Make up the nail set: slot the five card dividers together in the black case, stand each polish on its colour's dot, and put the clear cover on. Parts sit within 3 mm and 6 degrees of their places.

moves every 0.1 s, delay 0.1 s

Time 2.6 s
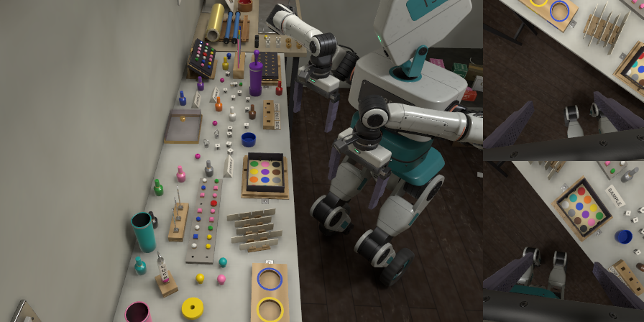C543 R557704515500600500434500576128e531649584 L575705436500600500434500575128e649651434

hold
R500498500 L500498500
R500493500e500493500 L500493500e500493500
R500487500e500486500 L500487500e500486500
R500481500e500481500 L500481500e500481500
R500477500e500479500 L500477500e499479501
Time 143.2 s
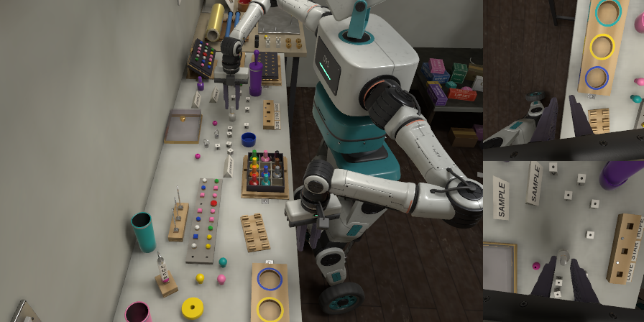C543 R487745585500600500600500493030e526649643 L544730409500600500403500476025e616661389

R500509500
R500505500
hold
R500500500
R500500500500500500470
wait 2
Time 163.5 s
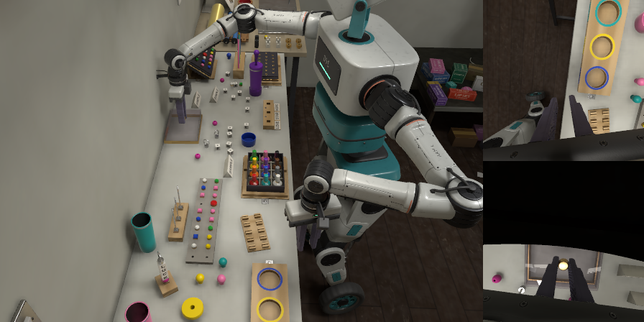C543 R439746568500600500507500600020e501658605 L544730409500600500403500476025e616661389

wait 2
R501492500
R501483500e501488503 Le500500500
R500471500e501483503
R502464498e503480505
R511461489
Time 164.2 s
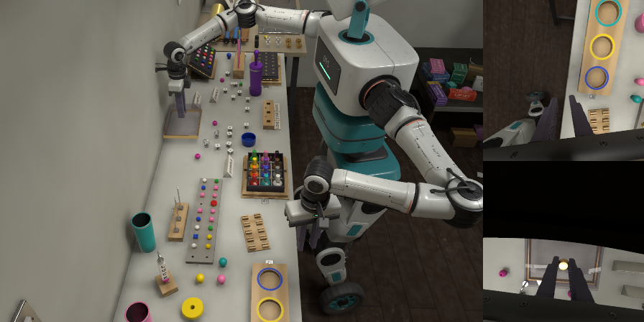C543 R439737568500600500507500600020e501653607 L544730409500600500403500476025e616661389

R521462481
R530472474
R536483468
R540492466
R540495465
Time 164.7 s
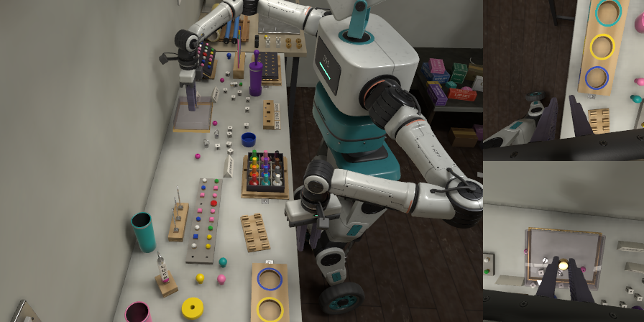C543 R454722555499600501507499600020e503643610 L544730409500600500403500476025e616661389

R540497465499501499500
R540497465e498491490
R540498465e497490486
R540498465
R540497465
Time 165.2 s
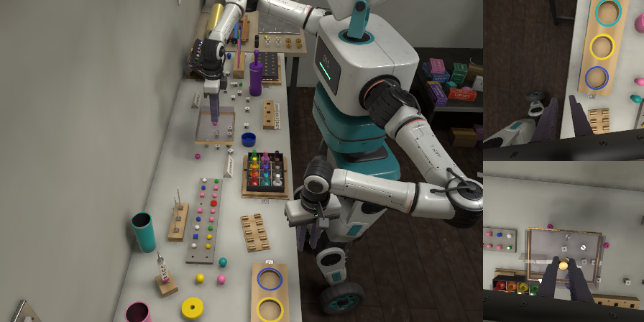C543 R477721536500600500508500600020e503638606 L544730409500600500403500476025e616661389

R540497465
R540497465
R540498465
R540497465500501500500e498490466
R539497466
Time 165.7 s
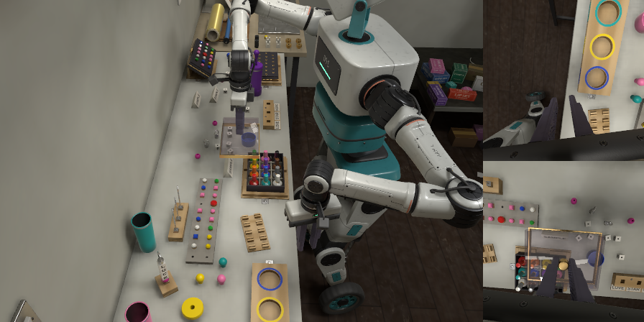C543 R502720516500600500509500600020e501634588 L544730409500600500403500476025e616661389

R537498469
R533499472 L500500500
R527503476
R520508482
R511511490
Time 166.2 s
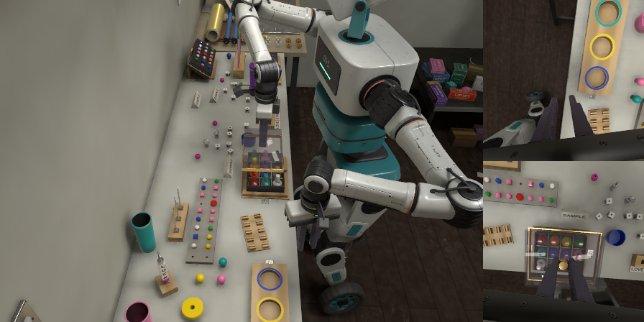C543 R518720503500600501509499600020e501632574 L544730409500600500403500476025e616661389

R504512497
R501508499
R500502500
hold
hold
R499506500500500499500
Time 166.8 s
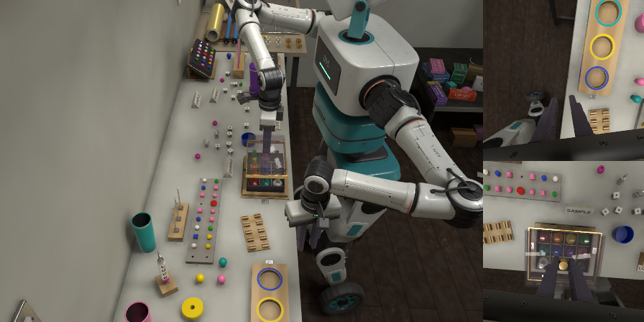C543 R520724501500600500509500600020e501635570 L544730409500600500403500476025e616661389

R499512500
R500515500
R500514500
R500513500
R500512500
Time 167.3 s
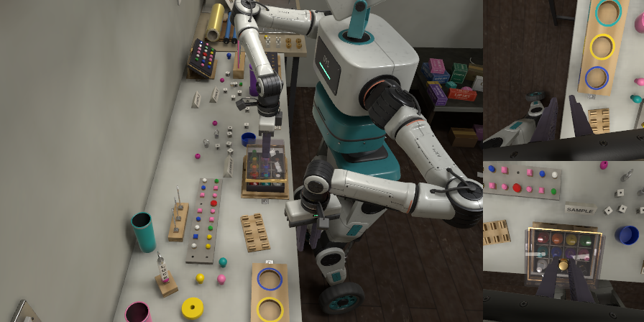C543 R520730501501600500509499600020e500638569 L544730409500600500403500476025e617661389

R500510501
R500508500
R500507500e500501498
R500507500e500501498
R500504500e500501499
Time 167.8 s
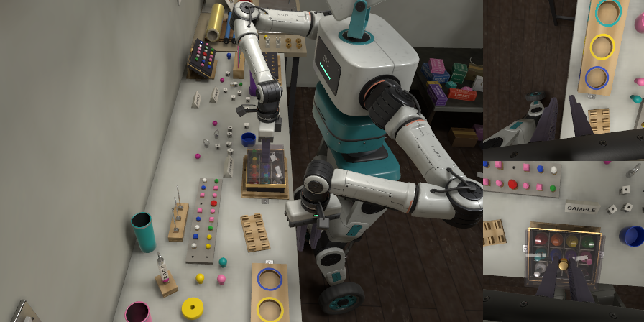C543 R520736501501600500509500600020e500641568 L544730409500600500403500476025e617661389

R500501500
hold
hold
R500501500500500500515
hold
hold
